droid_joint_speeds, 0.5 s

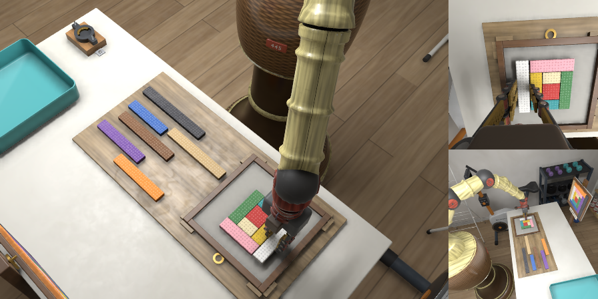R joints -17 51 29 64 0 35 36, 682 206 52, 0 0 -100, -32 -95 0, 28. Torso joints 376. Base. Camera 1104 232 1093, -48 -19 -86, -42 90 3

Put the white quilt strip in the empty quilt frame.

[0.01, 0.00, 0.00, 0.00, 0.00, -0.01, -0.01, 0.71, 0.000, 0.000, 0.000, 0.000]
